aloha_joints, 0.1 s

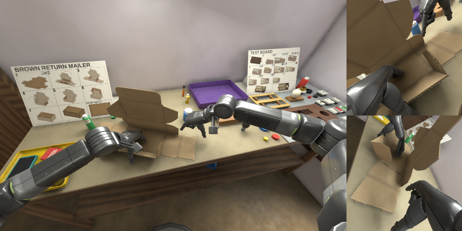R joints 75 60 -80 106 79 -50 -10, 491 -216 40, 6 -7 -100, 59 81 -2, 71, tips 15 -12 123, 15 105 124, 6 43 75, -10 40 66, -21 39 60. L joints 58 36 -67 113 41 -69 44, 467 51 19, -3 -7 -100, -88 47 -1, 96, tips 15 12 123, 21 -104 125, 4 -107 125, -13 -107 122, -28 -105 102. Torso joints 249. Base. Camera 116 -21 540, 70 -18 -69, -23 -97 2
[1.009, 0.625, -1.165, 1.971, 0.715, -1.209, 0.764, 1.00, 0.015, 0.012, 0.123, 0.021, -0.104, 0.125, 0.004, -0.107, 0.125, -0.013, -0.107, 0.122, -0.028, -0.105, 0.102, 1.308, 1.046, -1.401, 1.855, 1.382, -0.867, -0.175, 0.74, 0.015, -0.012, 0.123, 0.015, 0.105, 0.124, 0.006, 0.043, 0.075, -0.010, 0.040, 0.066, -0.021, 0.039, 0.060, 0.249, 0.000, 0.000, 0.000]

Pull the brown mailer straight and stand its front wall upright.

[1.009, 0.625, -1.165, 1.968, 0.716, -1.208, 0.763, 1.00, 0.015, 0.012, 0.123, 0.021, -0.106, 0.124, 0.004, -0.107, 0.126, -0.013, -0.107, 0.121, -0.028, -0.104, 0.102, 1.280, 1.085, -1.399, 1.970, 1.211, -0.866, 0.130, 0.75, 0.015, -0.013, 0.123, 0.015, 0.106, 0.124, 0.006, 0.043, 0.075, -0.010, 0.040, 0.066, -0.021, 0.038, 0.059, 0.249, 0.000, 0.000, 0.000]
